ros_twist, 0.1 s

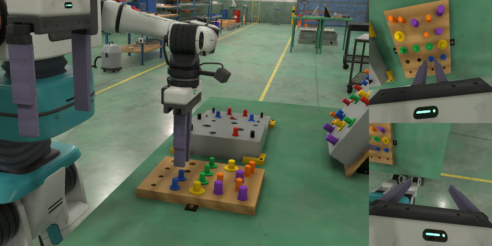R 289 -309 244, 0 0 -100, 0 -100 0, 128. L 385 12 69, 0 1 -100, 0 -100 -1, 23. Base. Camera 618 -824 413, -25 92 -29, 96 27 3

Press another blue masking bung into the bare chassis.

right_twist: {linear: {x: 0.000, y: 0.000, z: 0.000}, angular: {x: 0.00, y: 0.00, z: 0.00}}
right_gripper: {position: 0.128}
left_twist: {linear: {x: -0.006, y: -0.002, z: -0.003}, angular: {x: 0.00, y: 0.00, z: 0.00}}
left_gripper: {position: 0.023}
cmd_vel: {linear: {x: 0.000, y: 0.000}, angular: {z: 0.00}}
